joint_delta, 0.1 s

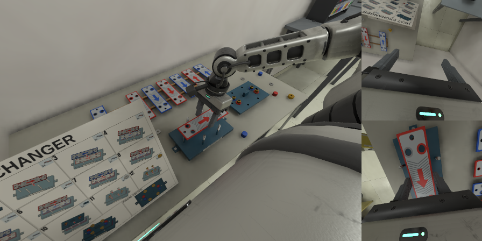R joints 104 82 -126 123 -93 63 -51, 322 -312 915, 0 17 -99, 100 0 0, 57. L joints -21 141 38 65 132 -113 10, 411 368 1352, 0 0 -100, 0 100 0, 110. Torso joints 468. Base. Head -36 52. Camera 101 -44 1333, 50 -36 -79, -59 -81 0

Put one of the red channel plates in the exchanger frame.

R463493516493487482503490 B500500500
